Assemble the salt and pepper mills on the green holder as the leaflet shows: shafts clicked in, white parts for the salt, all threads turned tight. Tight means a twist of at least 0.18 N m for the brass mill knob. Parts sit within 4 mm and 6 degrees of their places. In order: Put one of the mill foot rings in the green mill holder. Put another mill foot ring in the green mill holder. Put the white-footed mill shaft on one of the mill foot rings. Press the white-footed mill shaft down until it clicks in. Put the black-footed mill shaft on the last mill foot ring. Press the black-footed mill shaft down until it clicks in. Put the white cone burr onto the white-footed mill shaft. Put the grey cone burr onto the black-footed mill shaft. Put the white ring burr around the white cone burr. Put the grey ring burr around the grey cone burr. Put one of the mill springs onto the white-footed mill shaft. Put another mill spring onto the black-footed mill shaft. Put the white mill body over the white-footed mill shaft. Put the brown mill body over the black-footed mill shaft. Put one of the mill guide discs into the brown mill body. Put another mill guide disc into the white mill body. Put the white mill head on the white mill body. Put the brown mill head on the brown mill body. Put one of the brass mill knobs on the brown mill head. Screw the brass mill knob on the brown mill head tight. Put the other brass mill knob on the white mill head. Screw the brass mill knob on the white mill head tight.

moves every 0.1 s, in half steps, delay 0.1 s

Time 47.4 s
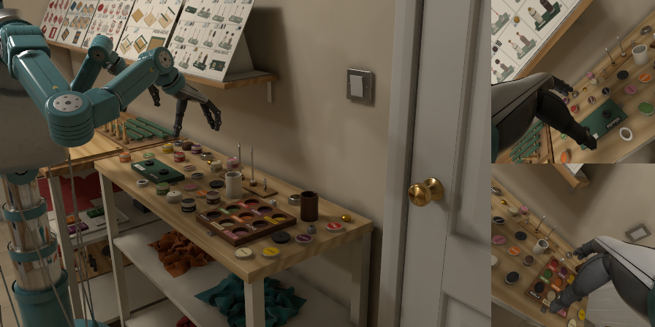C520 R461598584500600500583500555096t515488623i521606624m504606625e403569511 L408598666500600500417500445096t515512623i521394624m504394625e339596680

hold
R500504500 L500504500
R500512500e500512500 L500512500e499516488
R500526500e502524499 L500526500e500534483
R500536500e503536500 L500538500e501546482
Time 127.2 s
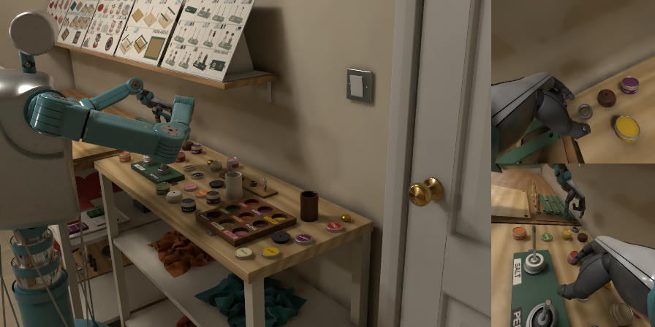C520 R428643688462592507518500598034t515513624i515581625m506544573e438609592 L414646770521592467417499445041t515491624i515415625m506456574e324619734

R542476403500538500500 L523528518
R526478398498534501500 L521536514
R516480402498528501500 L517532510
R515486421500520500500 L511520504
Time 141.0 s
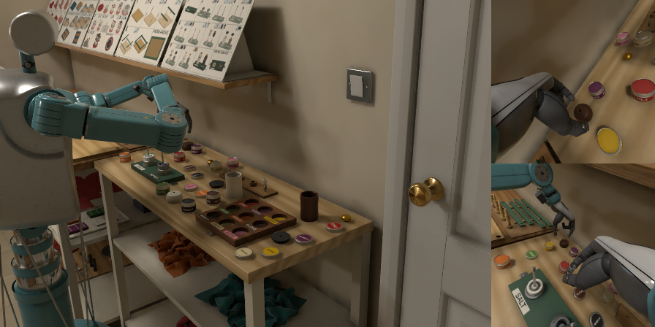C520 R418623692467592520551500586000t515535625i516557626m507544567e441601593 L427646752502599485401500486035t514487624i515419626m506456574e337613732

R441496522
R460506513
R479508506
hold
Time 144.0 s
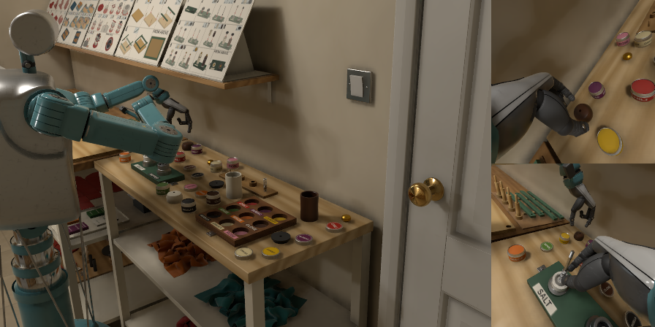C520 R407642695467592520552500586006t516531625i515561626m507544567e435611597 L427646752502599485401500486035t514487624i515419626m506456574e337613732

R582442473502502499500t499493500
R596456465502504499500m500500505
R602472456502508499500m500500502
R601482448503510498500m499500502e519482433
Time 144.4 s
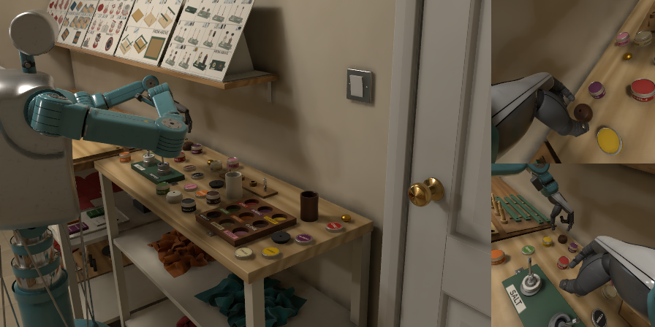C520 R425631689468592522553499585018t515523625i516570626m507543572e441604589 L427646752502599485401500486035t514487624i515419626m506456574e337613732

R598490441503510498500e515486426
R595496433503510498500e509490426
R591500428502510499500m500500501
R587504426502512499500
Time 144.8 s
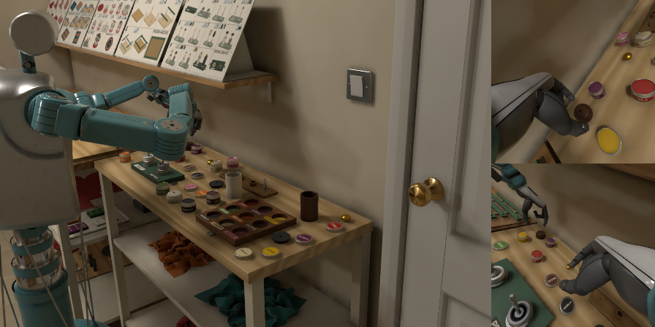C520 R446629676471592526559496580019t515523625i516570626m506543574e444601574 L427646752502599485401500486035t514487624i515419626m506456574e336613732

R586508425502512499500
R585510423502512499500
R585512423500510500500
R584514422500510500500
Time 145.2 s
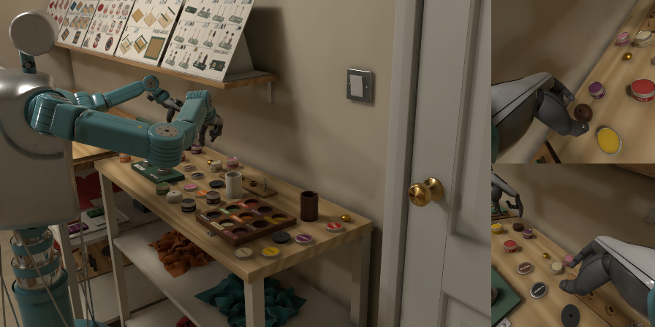C520 R464630661474592530566494575019t515523625i516570626m506543574e443601560 L427646752502599485401500486035t514487624i515419626m506456574e336613732

R584518422498510501500
R585520423498510501500e493490465
R586524428497508502500
R587526429497508502500
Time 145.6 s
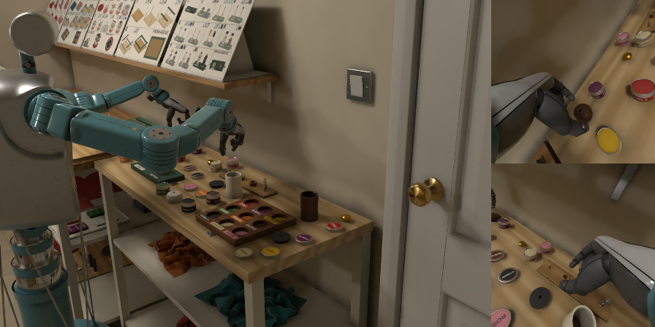C520 R482634644475592531571496570019t515523625i516570626m506543574e441600550 L427646752502599485401500486035t514487624i515419626m506456574e337613732

R587530432497506502500
R587532436496506501500
R586536448496504501500
R577536459
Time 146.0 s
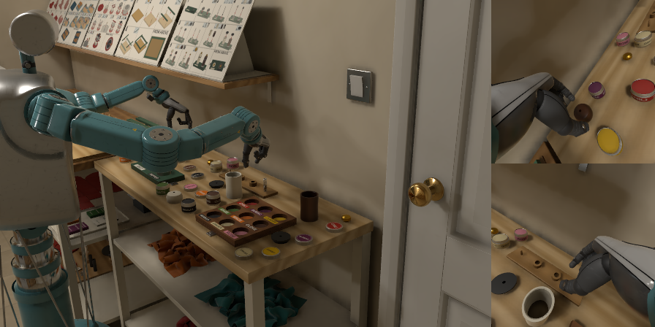C520 R501641630475592530574499567019t515523625i516570626m506543574e441600551 L427646752502599485401500486035t514487624i515419626m506456574e337613732

R558536474498500501500
R539530485
R521518494
hold
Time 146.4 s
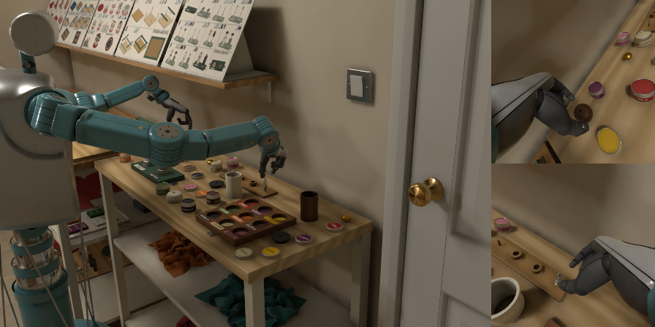C520 R512647626473592529574500567019t515523625i516570626m506543574e444601562 L427646752502599485401500486035t514487624i515419626m506456574e337613732

hold
hold
R495516504t500506500i500495500
R489532508t500505499i500495499m500500499
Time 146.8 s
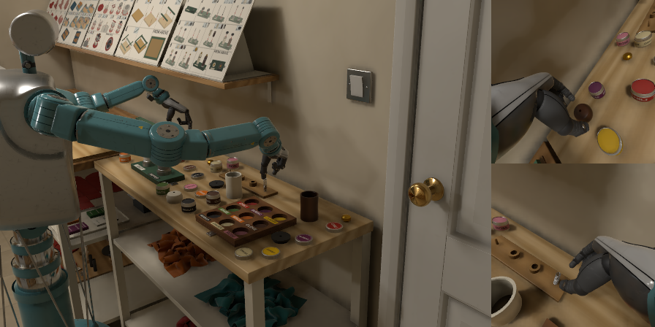C520 R512648626474592529574500567018t515523625i516570626m506543574e444601563 L427646752502599485401500486035t514487624i515419626m506456574e337613732

R487542512t500502500i500497500m500501500
R488540511t500502499i500497499
R490536510t500505499i500495499m500500498
R492526509t500499500i500499500m500500501
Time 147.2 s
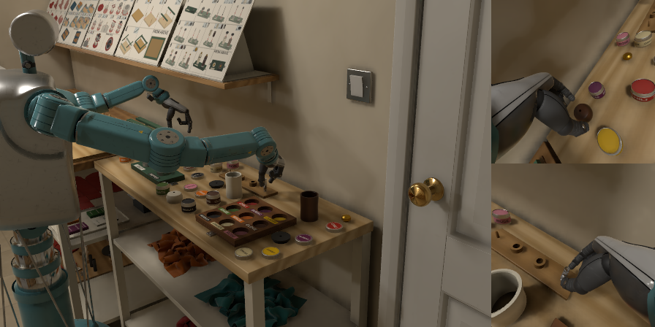C520 R509656628474592529574500567012t515528624i516565625m506544574e442605563 L427646752502599485401500486035t514487624i515419626m506456574e337613732

R496514505t500502500i500497500m500500499
R498504501t499499501i499502501m500500501
Rt500502500i500498500
Rt500499500i500502500m500500501
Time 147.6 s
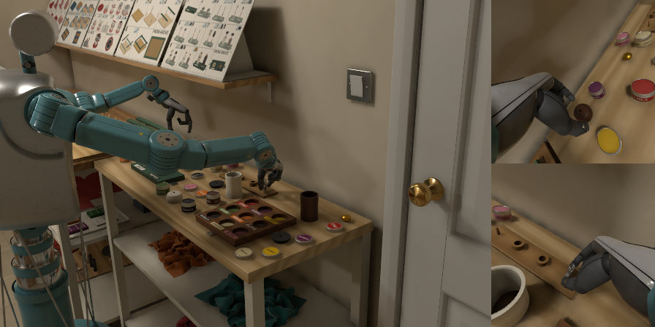C520 R509659629474592529574500567009t515529624i515564626m506544573e442607564 L427646752502599485401500486035t514487624i515419626m506456574e337613732

Ri500501500
Rt500504500i500495500
R500502500t500504500i500495500
Rt500504500i500494500
Rt500504500i501495500
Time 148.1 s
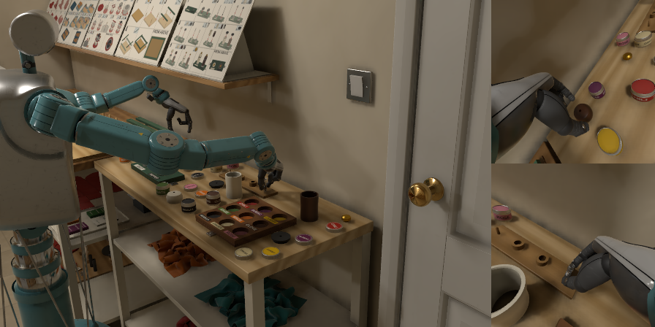C520 R509659629474592529574500567004t515532624i516560626m506544574e442607564 L427646752502599485401500486035t514487624i515419626m506456574e337613732

Ri501495500
Rt500499500i500498499
Rt500503499i500494498m500500499
Rt501504499m500500497
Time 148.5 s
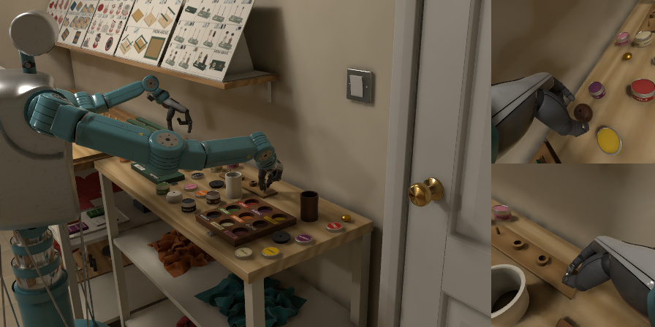C520 R509659629474592529574500567003t515533624i516557626m506544574e442607564 L427646752502599485401500486035t514487624i515419626m506456574e337613732

Rt501506499
Rm500500497
R500490500m500500497
R500474500t500505498i501495498m500500497
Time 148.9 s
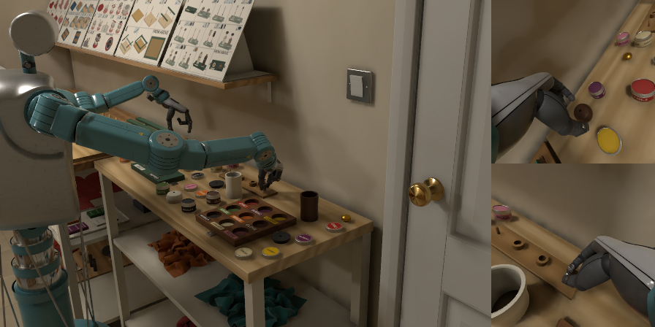C520 R509659629474592529574500567001t516534624i516556626m506544571e442607564 L427646752502599485401500486035t514487624i515419626m506456574e337613732

R500462500m500500497
R498456501e505476486
R490458510e504478482
R476466521
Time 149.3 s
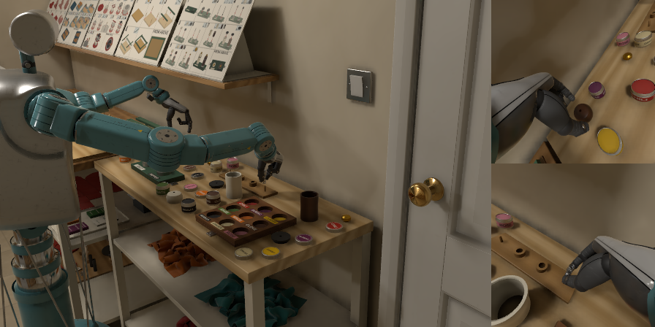C520 R508651629474592529574500567002t516533624i516556625m506544568e443604562 L427646752502599485401500486035t514487624i515419626m506456574e336613732

R457468535
R439464549
R423458554
R414456555
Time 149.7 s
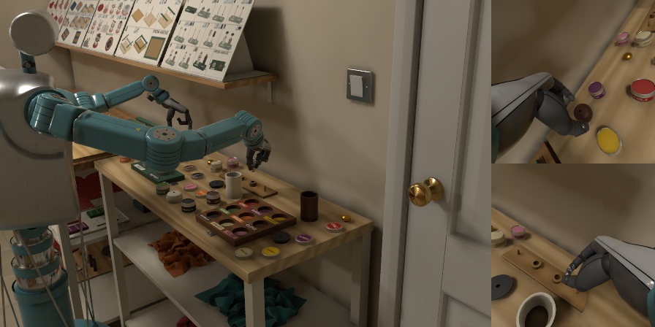C520 R498643637474592529574500567002t516533624i516556625m506544567e442602556 L427646752502599485401500486035t514487624i515419626m506456574e337613732

R409456552
R405456547
R403458544e502484493
R400458540e504484499
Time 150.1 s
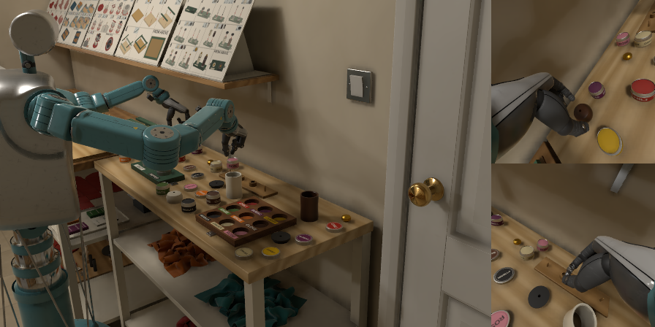C520 R478634647475592529574500567002t516533624i516556625m506544567e442600552 L427646752502599485401500486035t514487624i515419626m506456574e337613732

R397462540e505488506
R397466540
R396468538
R397472540
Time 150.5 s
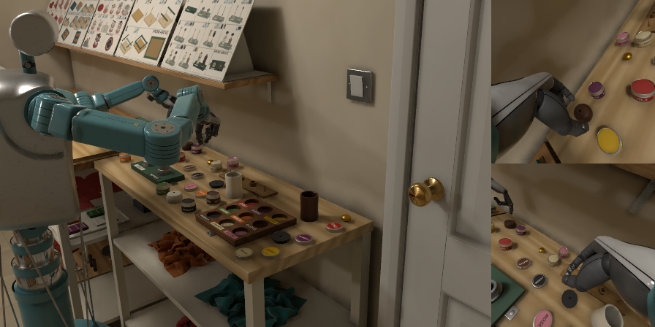C520 R457627656474592529574500567002t516533624i516556625m506544567e443597553 L427646752502599485401500486035t514487624i515419626m506456574e337613732

R397474543
R397480546498500501500
R401484545
R411490542
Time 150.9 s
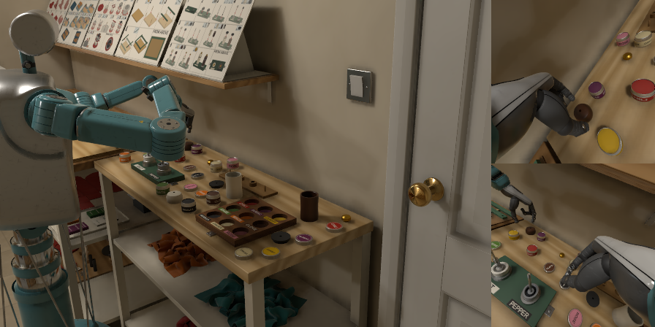C520 R435622664474592529574500567002t516533624i516556625m506544567e445597563 L427646752502599485401500486035t514487624i515419626m506456574e337613732

R429496536e500498560
R451506527
R470508517
hold
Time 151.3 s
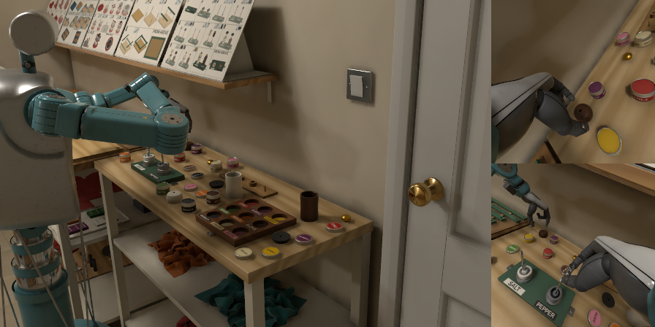C520 R422621671474592528574500567002t516533624i516556625m506544567e445597575 L427646752502599485401500486035t514487624i515419626m506456574e337613732

R498502501
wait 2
R501502502
R502504503
R501506502
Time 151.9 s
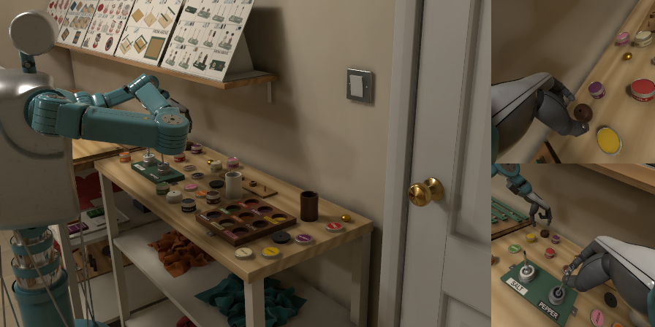C520 R421622672474592528574500567002t516533624i516556625m506544567e444598577 L427646752502599485401500486035t514487624i515419626m506456574e337613732

R501508502
R500512500
R500516500
R500528500
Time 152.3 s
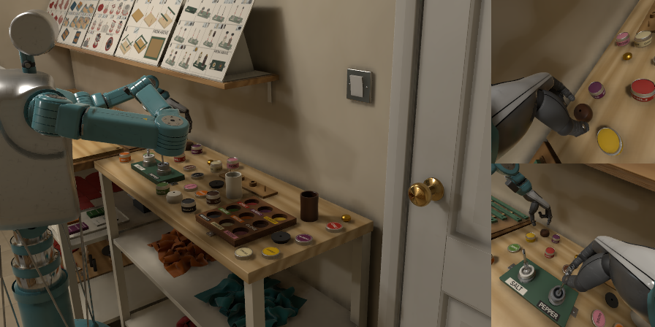C520 R421624672474592528574500567002t516533624i516556625m506544567e444599577 L427646752502599485401500486035t514487624i515419626m506456574e337613732

R500540500
R502556499
R502568499
R500572500e490534487
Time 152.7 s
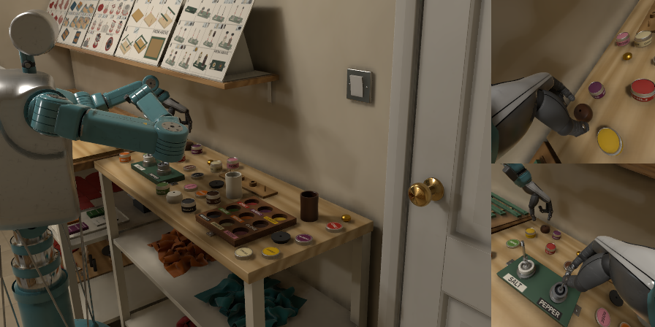C520 R421632672474592528574501567002t516533624i516556625m506544567e443604575 L427646752502599485401500486035t514487624i515419626m506456574e337613732

R498566501e490528490
R500552500
R499534498
R499518498
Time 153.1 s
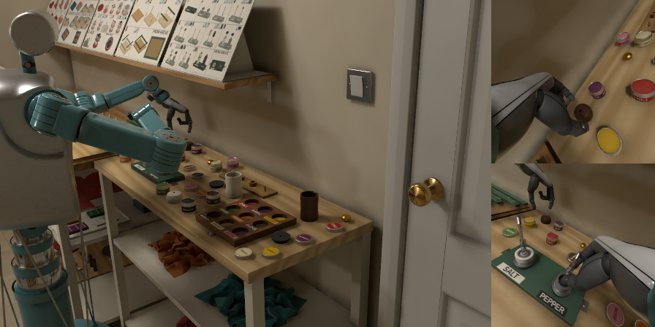C520 R421645672474592528574501567002t516533624i516556625m506544567e441610573 L427646752502599485401500486035t514487624i515419626m506456574e337613732

hold
hold
hold
Rt500503500i500498500
R500498500t500501500i500499500
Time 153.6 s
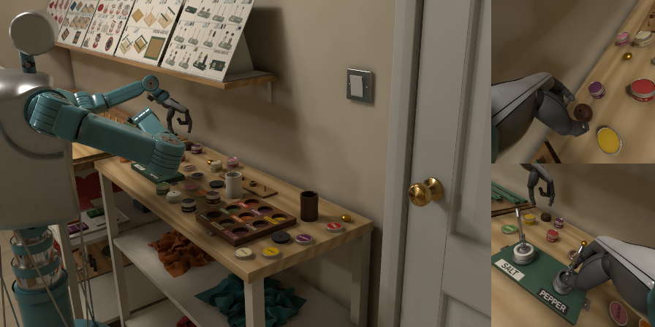C520 R421648672474592528574500567002t516533624i516556625m506544567e440612573 L427646752502599485401500486035t514487624i515419626m506456574e337613732

Rt500499500i500501500
R500496500t500498499i500501499
R505484496t500498500i500502500
R510474490t500497500i500503500
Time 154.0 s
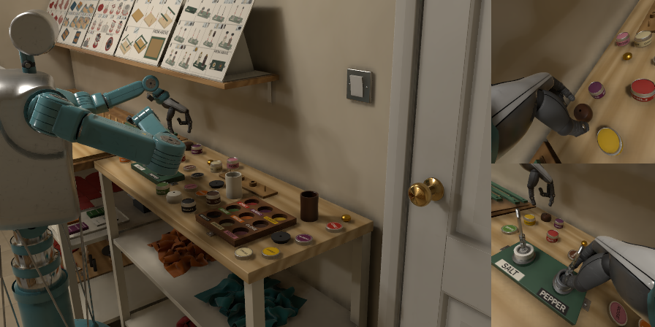C520 R421647672474592528574500567004t515532624i516557625m506544567e440611573 L427646752502599485401500486035t514487624i515419626m506456574e337613732

R523478480t500492500i499511500m500500502
R537490472t500486500i499516500m500499504
R555496461499498498500t500483500i499519500
R570496450498498497500t500481500i500519500m500499503
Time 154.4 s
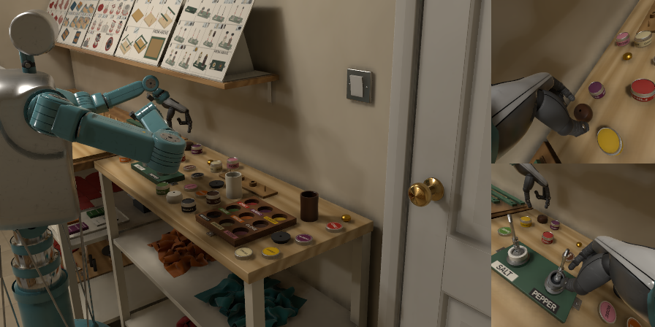C520 R426643668474592528574500567016t515524624i515567625m506544569e441608568 L427646752502599485401500486035t514487624i515419626m506456574e337613732

R581496438498496497500t500483500i500517500m500500503e500464427
R587496436495494496500t500490500
R591496434494492495500m500501502
R591498434494492495500
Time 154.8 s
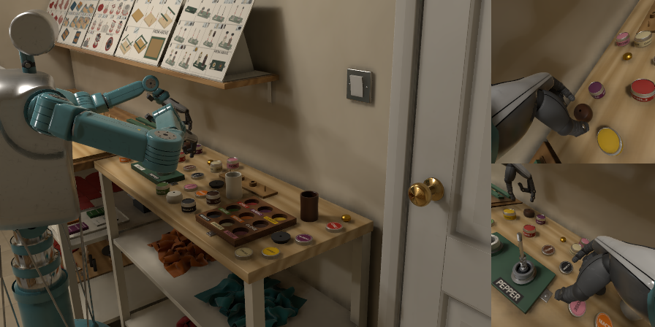C520 R442643656476594525572500569047t515504624i515589626m506543573e442602554 L427646752502599485401500486035t514487624i515419626m506456574e337613732

R592496436495492494500
R592496436495492494500
R591498434495492494500
R589500435495492494500
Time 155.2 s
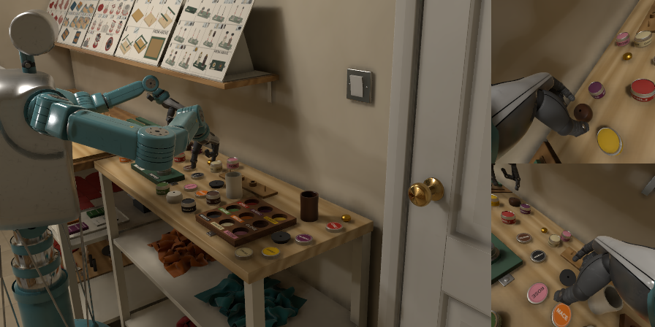C520 R462642642478595520568500573049t515503624i515590625m506544574e440597543 L427646752502599485401500486035t514487624i515419626m506456574e336613732

R583500440495492494500
R573500447496494495500
R557504459e500490497
R539506473
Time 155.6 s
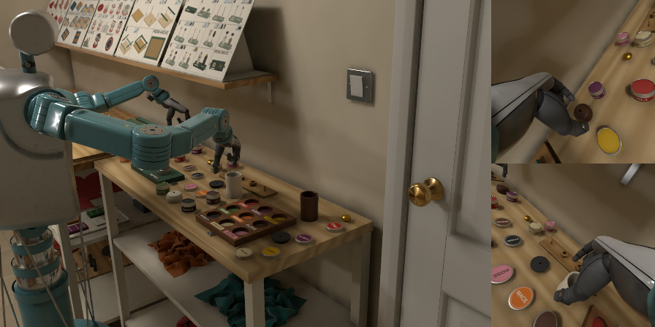C520 R479642630481597517564500577049t515503624i515590625m506544574e438595539 L427646752502599485401500486035t514487624i515419626m506456574e337613732

R522502486499500498500
hold
hold
hold
